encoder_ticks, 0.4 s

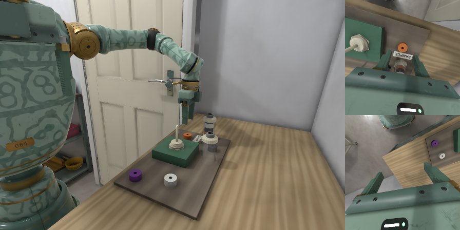R joints 123 14 -99 101 -97 100 -128, 411 -10 281, 0 0 -100, 0 100 0, 110. L joints -13 97 2 108 115 -83 57, 371 488 99, -1 0 -100, -24 97 0, 56. Torso joints 322. Base. Camera 748 -65 339, -60 73 -32, 77 64 2
3452,2213,916,3194,948,3187,590,110,1895,3153,2068,3278,3353,1106,2699,56,322,0,0,2048

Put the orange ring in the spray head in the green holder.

3451,2213,916,3195,948,3187,590,110,1690,3203,2157,3249,3303,1262,2653,56,323,0,0,2048
